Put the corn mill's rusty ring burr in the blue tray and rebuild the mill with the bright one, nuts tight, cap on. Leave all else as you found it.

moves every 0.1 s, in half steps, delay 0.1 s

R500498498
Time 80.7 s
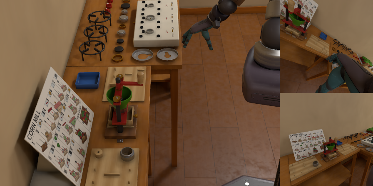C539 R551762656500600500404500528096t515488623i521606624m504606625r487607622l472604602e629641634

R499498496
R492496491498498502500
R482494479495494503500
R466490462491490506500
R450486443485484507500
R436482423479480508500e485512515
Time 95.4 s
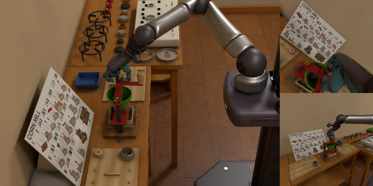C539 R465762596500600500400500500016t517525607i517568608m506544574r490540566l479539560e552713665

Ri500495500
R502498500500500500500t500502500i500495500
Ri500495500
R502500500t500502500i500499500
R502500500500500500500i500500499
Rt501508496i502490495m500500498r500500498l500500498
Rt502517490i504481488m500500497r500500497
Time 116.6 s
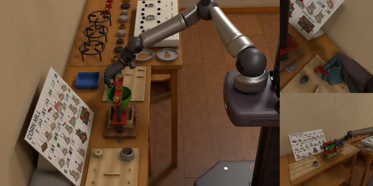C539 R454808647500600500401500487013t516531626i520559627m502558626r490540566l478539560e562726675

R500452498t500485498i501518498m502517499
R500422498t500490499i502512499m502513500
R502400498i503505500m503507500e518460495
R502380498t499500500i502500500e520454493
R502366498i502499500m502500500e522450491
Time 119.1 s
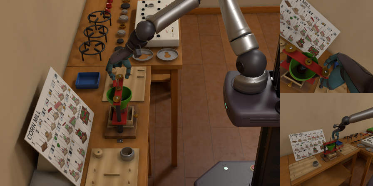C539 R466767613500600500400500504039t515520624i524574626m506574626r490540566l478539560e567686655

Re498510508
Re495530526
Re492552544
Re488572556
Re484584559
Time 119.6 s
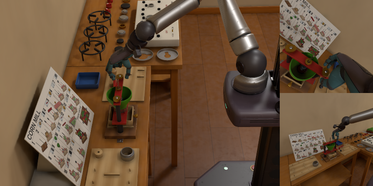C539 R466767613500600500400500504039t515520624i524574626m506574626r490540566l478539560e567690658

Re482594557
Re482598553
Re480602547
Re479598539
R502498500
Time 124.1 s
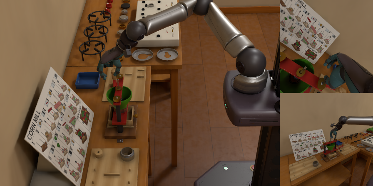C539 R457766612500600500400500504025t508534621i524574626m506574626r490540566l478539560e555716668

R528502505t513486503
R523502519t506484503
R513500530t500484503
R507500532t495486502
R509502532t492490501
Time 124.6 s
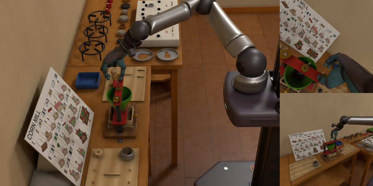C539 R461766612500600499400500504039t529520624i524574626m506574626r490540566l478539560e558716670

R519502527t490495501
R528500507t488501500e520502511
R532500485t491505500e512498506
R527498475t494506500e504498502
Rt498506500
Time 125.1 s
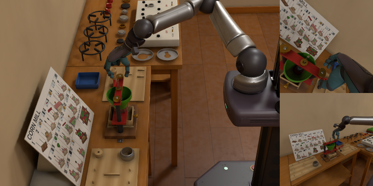C539 R465766614500600499400500504044t516515625i524574626m506574626r490540566l478539560e562716672

hold
hold
hold
R487500484
R475500475
R469500479
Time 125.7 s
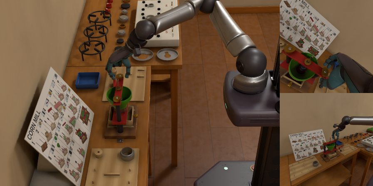C539 R465766612500600500400500504040t515519625i524574626m506574626r490540566l478539560e560716671

R472500493
R484500511
R495500520t500505499
R499500528
R497498532t497510499e512510510
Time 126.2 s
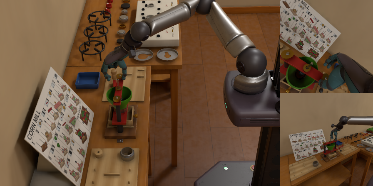C539 R461767611500600499400501504046t518513625i524574626m506574626r490540566l478539560e558716670

R489498530t495511499e506512508
R481498527t492513498e498514504
R475498517t491517498
R472500505t492521498
R476498489t499523497
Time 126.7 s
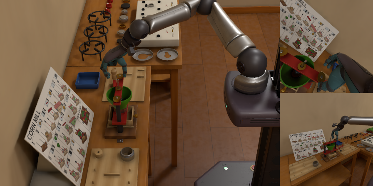C539 R460766616501600500400501504050t513509625i524574626m506574626r490540566l478539560e558718670

R483498475t505517498
R495496468t506509499
R503498466t507502500
R513498472t507497501
R519500479t505493502
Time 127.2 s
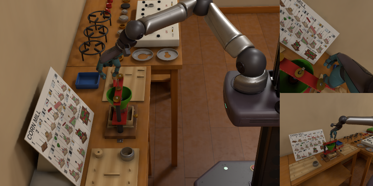C539 R456766612500600500400500504025t513534622i524574626m506574626r490540566l478539560e554716668

R526500491t504490503e510500506
R528500501t503487503
R526500511t501484503
R521500521502500500500t497482503
R513500532t493482502
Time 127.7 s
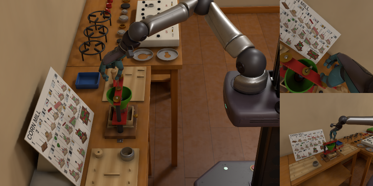C539 R459766610500600499400500504029t522531623i524574626m506574626r490540566l478539560e556716669

R503500536t491486501
R493500534t489491500
R483500527t488499499
R478498515t490506499
R476498501t493510499e482510495
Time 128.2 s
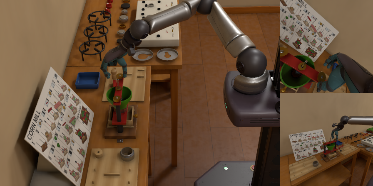C539 R460766615500600500400500504053t516506625i524574626m506574626r490540566l478539560e559716670

R480498489t497513499
R485498479t501514500
R493496470t506515500
R501496466t510514500
R511496466t515513501
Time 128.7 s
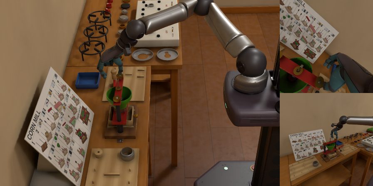C539 R456766615500600501400500504045t502515623i524574626m506574626r490540566l478539560e555717669

R519498467t517509501
R525498477t518501502
R530500491t516491503
R526502511t510486503e520506513
R521500521t504485502
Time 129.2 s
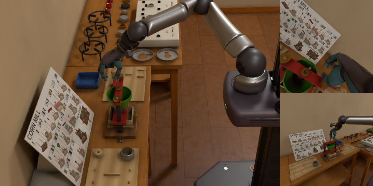C539 R458766610500600500400500504025t520534622i524574626m506574626r490540566l478539560e555715668

R511500530t499485502
R503500532t497486501
R493500530t492490501
R485500527t489495501
R481500519t487501501
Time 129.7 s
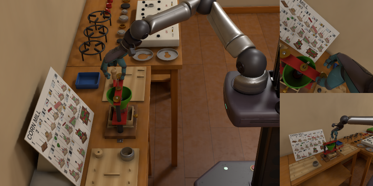C539 R460766613500600500400500504046t529513624i524574626m506574626r490540566l478539560e558716670

R476500507t486508500
R478500495t486515500
R479500485t488521499
R487498476t493527499e480504491
R493498470t500530498
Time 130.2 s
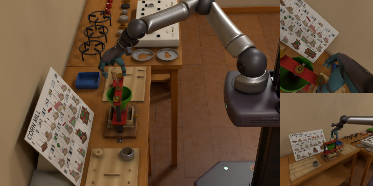C539 R458766615501600500400501504059t510500624i524574626m506574626r490540566l478539560e556716669

R505498468t509529498
R515498469t515523498
R523498479t515512500
R528498491t514500502
R526498509t512492503
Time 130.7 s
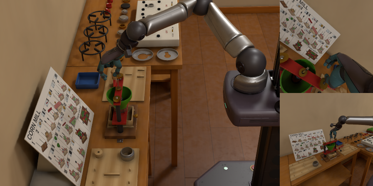C539 R458766610500600500400500504021t512538620i524574626m506574626r490540566l478539560e555716668

R519500521t508487504
R511500530t503483504
R505502534t497482504
R511502534t494480504
R521502531t491478504e525512517
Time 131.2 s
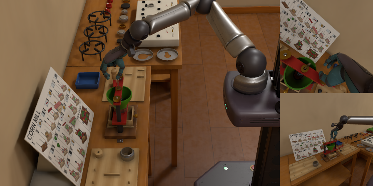C539 R460765612500600500400500504026t531533622i524574626m506574626r490540566l478539560e558716670

R532500513t486477503e524502513
R536498497t482484501e518500509
R525496481t486499499e508494502
R517496481t495508500
Rt499510500
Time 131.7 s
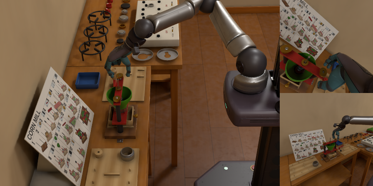C539 R465765614500600500400500504049t514510625i524574626m506574626r490540566l478539560e562715671

hold
hold
hold
Rt501506500i500493500m500494500
R500498500
Rt501505500i500493500m500494500
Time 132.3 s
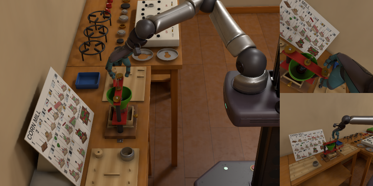C539 R466765613500600500400500504038t514520625i524573626m506573626r490540566l478539560e562715671

Rt500506500i500493500m500494500
Rt500505500i500493500m500494500
Rt500506499i500497499m500494499
Ri499495499m500498499
Rt501512497i499493498m500495498r500500498l501500498
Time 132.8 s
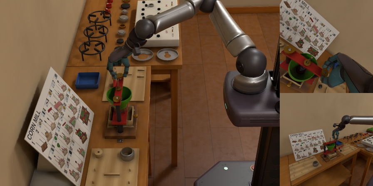C539 R465765613500600500400500504023t515526625i524564626m506565626r490540566l478539560e562715671

Rt501517495i498490497m500493497r500500497
R504496498r500500497l501500497
R502484498i498489497m500492497r500500497
R504470500t502516496r500500497l501500498
R506454506500496500500r500500497l500500498
R515446516500492500500e522492507
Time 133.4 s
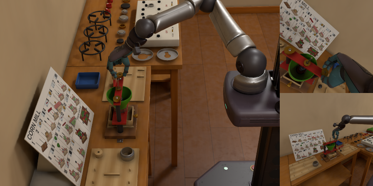C539 R466763613500600500400500504022t514528624i524564626m507564626r490540561l479539556e562714671

R534456545500482500500t503517495m499491496r500500497l500500498e551514528
R555476574500470500500e582542547
R571502598500460500500t503518495r500501498l500501498e604568558
R576526603498458500500t502519494i498488496m500492497l500501498e608586556
R569556592498462500500r499501499e596594547
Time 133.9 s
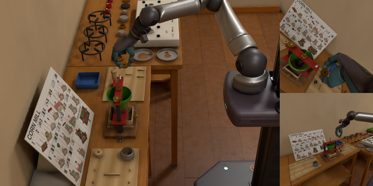C539 R472757622500600500400500491021t515527625i524564626m506563625r491540558l479540553e572718676

R557586574500468500500r499501499l500501499e577598535
R540612549500476500500
R527628531
R515636516500492500500r500501499l500501499e526580511
R508640506e516576507
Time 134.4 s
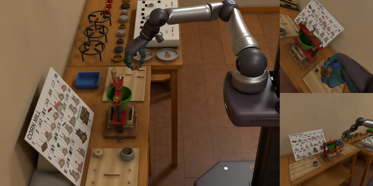C539 R482773636500600500404500471021t515527624i524563626m506563625r490541557l478541551e587735683

R504638500
R504632498e506570500
R504616496e502560498
R504598496e504554498
R502576496e502540498
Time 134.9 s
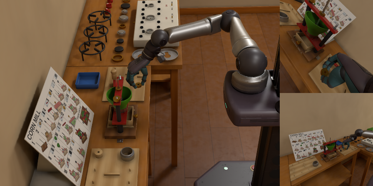C539 R483800637501600500405500469021t515527624i524563626m506563625r490542556l478542551e589749684

R502556498e502530498
R502534498
hold
hold
hold
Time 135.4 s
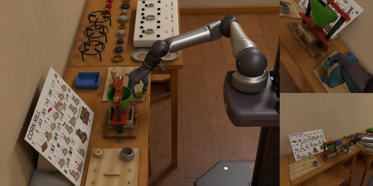C539 R483811637500600500405500469021t515527624i524563626m506563625r490542556l478542551e589755684

hold
Rt502515496i498491497m500494498r500501500
Rt501505499i499497499m500498499
Rt500499500i500501500m500501500r500499500
R502494500t500497500i500503500m500503500r500499500
R502474500t500495500i500505500m500505500
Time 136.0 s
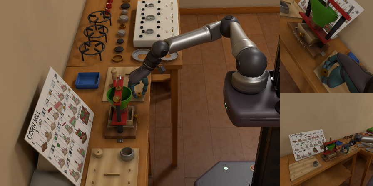C539 R483811637500600500405500469025t515525625i524565626m506565625r490542556l478542551e589755684

R502448500t500491499i500512499m500510499r500499504l501498504
R502416498t500495500i500508500m500507500l500499503e502460504
R502392498t500498500i500504500r500499507l501498506e496446502
R502372498t500501500l500499503
R502358498r500500504l500500503e496432500
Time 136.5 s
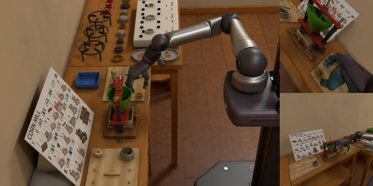C539 R483799637500600500405500470041t515519624i524575626m506574625r490540562l478540556e589747684

R502348496t500501500r500500502l500500502e492426496
R500346494r500500502e490426494
R497348484500502500500e482424491
R493350470500504500500l501500501e471418485
R486362444500508500500e457410477
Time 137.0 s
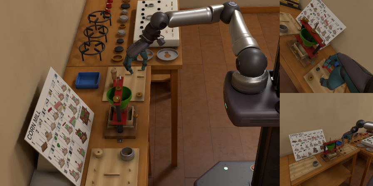C539 R483770636500600500405500470039t515520624i524574626m506574625r490540566l478539558e587732683

R479376421500512500500e445406470
R470404393500518500500l500500501e431404460
R466428375500520500500e418408451
R461454361500522500500e410412443
R459474355500524502500e404418433
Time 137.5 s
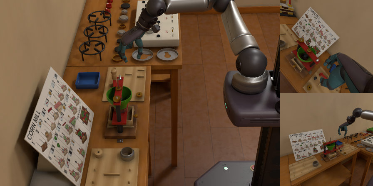C539 R477750619501600500402501479039t515520624i524574626m506574625r490540566l479539560e574714675

R457486353500524502500e399424423
R457494351500524502500e397432413
R457496351500524502500e395440402
R459504355500524500500e398450397
R468534381500520502500e411472413
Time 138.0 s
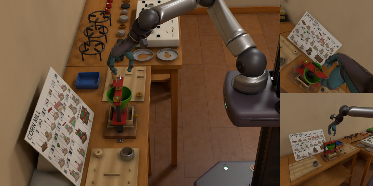C539 R469748594500600500400500494039t515520624i524574626m506574625r490540566l479539560e558703663

R477568411500516502500e428496436
R488588448e449516466
R495590474e463526485
R500576490
R502560498
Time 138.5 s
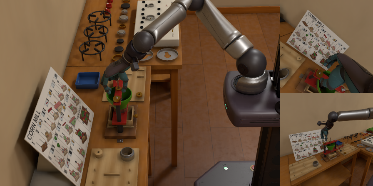C539 R464760577500600501400500504039t515520624i524574626m506574625r490540566l479539560e543703651

R502540500
hold
R502508500
hold
hold
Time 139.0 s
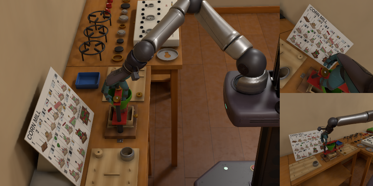C539 R464767577500600500400500504039t515520624i524574626m506574625r490540566l479539560e542704651

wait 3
R502498502
hold
hold
R490496488
R477496479
R469498483
R472500495
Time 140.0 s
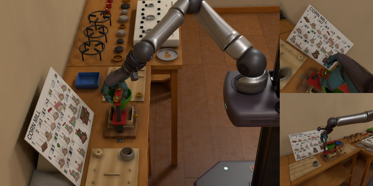C539 R463767576500600500400500504039t515520624i524574626m506574625r490540566l479539560e541704650

R484498513e494512504
R495498522
R497498530t500507500
R495498532t498509499
R489500532500500500500t495511499
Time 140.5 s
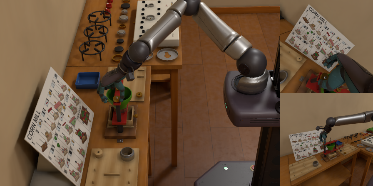C539 R460767576500600500400500504046t519513625i524574626m506574625r490540566l479539560e539706650

R481500529t492513499
R475500521t491516498
R472498509t491520498
R474498493t496523497
R483498477t503518497
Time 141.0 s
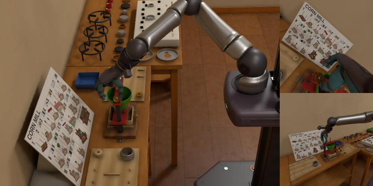C539 R457767581500600500400500504044t509515624i524574626m506574625r490540566l479539560e540706651

R495496470t505510498
R505498470t505502500e485502483
R513498476t505497501
R519498481t504493502
R524498491t504489503
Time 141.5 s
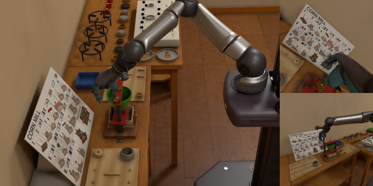C539 R455767576500600500400500504025t513535621i524574626m506574625r490540566l479539560e537706647

R528498499t503486503
R526500511t502482504
R523500521t498479504
R515502532t494477503
R505502538t490478502
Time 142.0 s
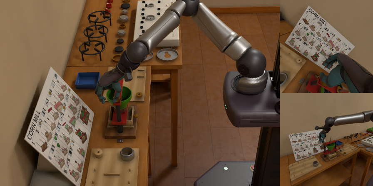C539 R459766575500600500400500504032t525527624i524574626m506574625r490540566l479539560e539705649

R493502538t488484501e509512518
R483500531t487495500
R478498515t490503499
R478498501t495506499
R482498487t498509499
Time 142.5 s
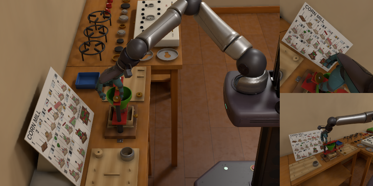C539 R458767580500600500400500504053t511506625i524574626m506574625r490540566l479539560e541706651

R487498478t502510500
R493498472t505511500
R501496468t510513500
R509496468t514513501
R517496469t519514501e492498490
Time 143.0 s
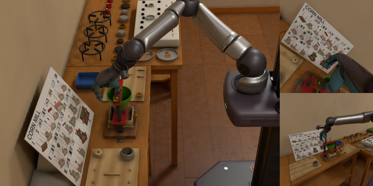C539 R455767578500600501400500503046t499513622i524574626m506574625r490540566l479539560e538706648

R523496475t522513501
R527498483t524511501
R526498491t526508501
R522498499t528505501
R514498505t529501501
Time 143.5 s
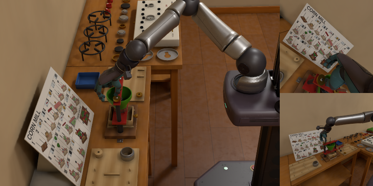C539 R458766578500600501400500503032t501527622i524574626m506574625r490540566l479539560e539706649

R510498508t529498501
R514498508t528495501
R524498503t525493500
R534500485t522492500e508496506
R539498465t519490500e500494496
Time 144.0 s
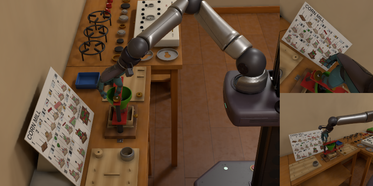C539 R460766582500600501400500504032t517527623i524574626m506574625r490540566l479539560e543705653

R531498461t517494500
Rt509499499
Rt487500501
Rt481501501
Rt483501501
